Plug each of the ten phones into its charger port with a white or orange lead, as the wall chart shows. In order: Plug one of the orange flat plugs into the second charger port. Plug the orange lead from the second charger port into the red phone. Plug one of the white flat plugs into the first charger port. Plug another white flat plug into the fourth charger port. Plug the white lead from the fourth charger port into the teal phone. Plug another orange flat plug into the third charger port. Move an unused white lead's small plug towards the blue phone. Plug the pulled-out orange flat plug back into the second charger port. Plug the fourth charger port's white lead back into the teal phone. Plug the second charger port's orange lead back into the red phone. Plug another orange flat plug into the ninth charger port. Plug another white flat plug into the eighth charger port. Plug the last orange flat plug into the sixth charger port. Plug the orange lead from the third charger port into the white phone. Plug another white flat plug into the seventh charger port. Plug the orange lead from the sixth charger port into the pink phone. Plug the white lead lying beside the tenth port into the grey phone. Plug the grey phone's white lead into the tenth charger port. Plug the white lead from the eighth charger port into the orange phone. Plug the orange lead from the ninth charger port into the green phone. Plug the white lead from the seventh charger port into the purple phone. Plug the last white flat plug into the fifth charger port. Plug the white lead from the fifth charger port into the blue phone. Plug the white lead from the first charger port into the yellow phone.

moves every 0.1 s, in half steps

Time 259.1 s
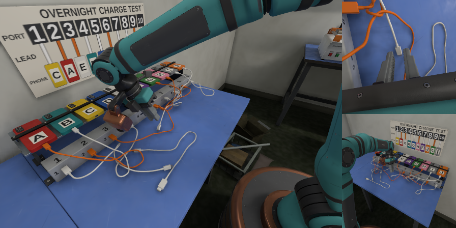C536 R486593361545589510582464456018

hold
hold
hold
R505510497507498504500
R509520496515494505500
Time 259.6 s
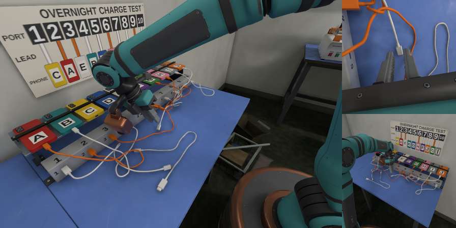C536 R486594361544589513583465457018

R515532495521492509500
R517534498519492508500
R518534500513494507500
R516528503507496504500
R512518503
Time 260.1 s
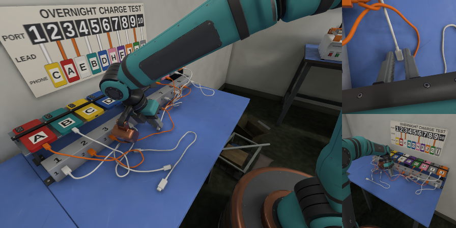C536 R489601361540589523586473457018

R506510501
hold
R502498498500500500482
R502498498
hold
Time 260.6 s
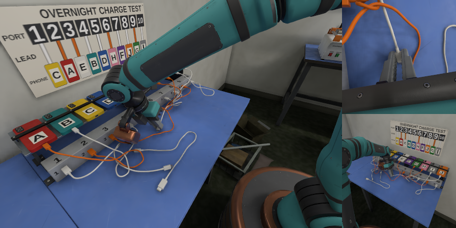C536 R490602361540589523586473458011

hold
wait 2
R497492495498498510500
R494484489493498521500
R492476482488498534500
R491470477485498542500
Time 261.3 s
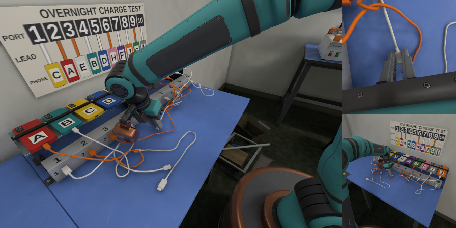C536 R489600359530593520589480459011

R489466477481502547500
R488462479481508547500
R487454485480520543500
R487448493480532536500
R487446501479542528500
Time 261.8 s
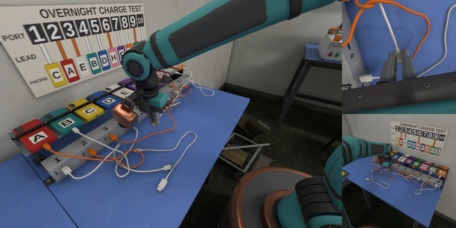C536 R486592356505600507587499451011

R488444510479548522500
R489444514482550518500
R489446520484552515500
R492450525489554512500
R493456533492556508500
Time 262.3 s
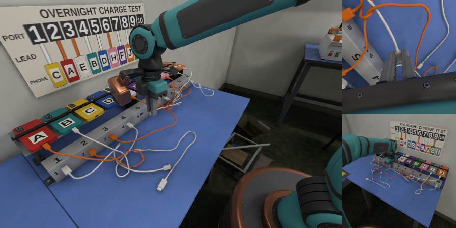C536 R484583360494600496566501425011

R496462538497556505500
R497466542498556502500
R498468545500554500500
R498468545500552500500
R500472539502546500500
